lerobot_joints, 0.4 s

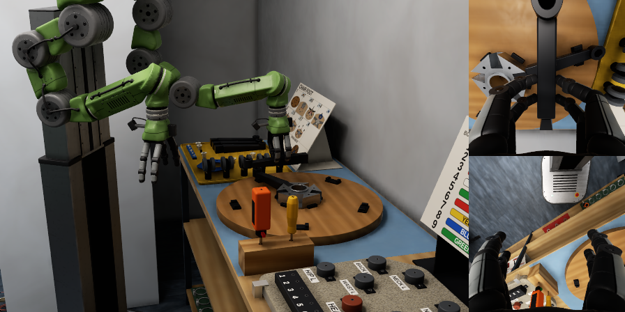R joints -5 -66 70 110 118 150 34, 267 -181 231, 0 0 -100, 0 100 0, 126, tips 18 -74 147, 18 74 147, -18 74 147, -18 -74 147. L joints 10 -14 56 60 41 -124 -26, 493 274 144, 5 4 -100, -52 86 1, 23, tips 19 19 145, 18 -21 145, -18 -21 145, -18 21 146. Torso joints 841. Base. Camera 966 -1565 782, -31 90 -32, 95 32 -1
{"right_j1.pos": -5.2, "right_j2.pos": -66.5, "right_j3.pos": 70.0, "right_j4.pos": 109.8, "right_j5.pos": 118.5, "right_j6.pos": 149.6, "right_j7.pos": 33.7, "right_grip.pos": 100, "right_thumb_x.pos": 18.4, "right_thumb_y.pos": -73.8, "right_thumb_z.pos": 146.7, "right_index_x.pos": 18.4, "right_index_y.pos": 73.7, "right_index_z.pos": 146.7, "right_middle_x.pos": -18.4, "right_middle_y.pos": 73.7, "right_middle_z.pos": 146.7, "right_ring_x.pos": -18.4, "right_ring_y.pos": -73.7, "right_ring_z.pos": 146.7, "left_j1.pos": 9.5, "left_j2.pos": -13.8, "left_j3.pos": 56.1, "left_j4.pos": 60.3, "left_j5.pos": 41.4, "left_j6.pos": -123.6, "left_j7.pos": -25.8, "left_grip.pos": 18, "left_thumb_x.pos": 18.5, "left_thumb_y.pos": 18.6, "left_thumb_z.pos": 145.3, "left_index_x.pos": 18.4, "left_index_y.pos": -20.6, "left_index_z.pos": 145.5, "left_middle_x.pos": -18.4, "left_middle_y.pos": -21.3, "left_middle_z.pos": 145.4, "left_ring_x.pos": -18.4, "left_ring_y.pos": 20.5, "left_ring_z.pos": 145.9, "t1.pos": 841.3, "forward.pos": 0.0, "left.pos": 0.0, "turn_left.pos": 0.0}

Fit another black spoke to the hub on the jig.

{"right_j1.pos": -5.1, "right_j2.pos": -66.6, "right_j3.pos": 70.0, "right_j4.pos": 109.9, "right_j5.pos": 118.5, "right_j6.pos": 149.6, "right_j7.pos": 33.6, "right_grip.pos": 100, "right_thumb_x.pos": 18.4, "right_thumb_y.pos": -73.8, "right_thumb_z.pos": 146.7, "right_index_x.pos": 18.4, "right_index_y.pos": 73.6, "right_index_z.pos": 146.7, "right_middle_x.pos": -18.4, "right_middle_y.pos": 73.6, "right_middle_z.pos": 146.7, "right_ring_x.pos": -18.4, "right_ring_y.pos": -73.6, "right_ring_z.pos": 146.7, "left_j1.pos": -6.2, "left_j2.pos": -18.3, "left_j3.pos": 58.5, "left_j4.pos": 61.1, "left_j5.pos": 40.2, "left_j6.pos": -122.1, "left_j7.pos": -11.0, "left_grip.pos": 7, "left_thumb_x.pos": 18.5, "left_thumb_y.pos": -9.4, "left_thumb_z.pos": 130.9, "left_index_x.pos": 18.4, "left_index_y.pos": 19.5, "left_index_z.pos": 122.2, "left_middle_x.pos": -18.4, "left_middle_y.pos": 19.6, "left_middle_z.pos": 122.5, "left_ring_x.pos": -18.4, "left_ring_y.pos": -21.5, "left_ring_z.pos": 121.3, "t1.pos": 841.2, "forward.pos": 0.0, "left.pos": 0.0, "turn_left.pos": 0.0}
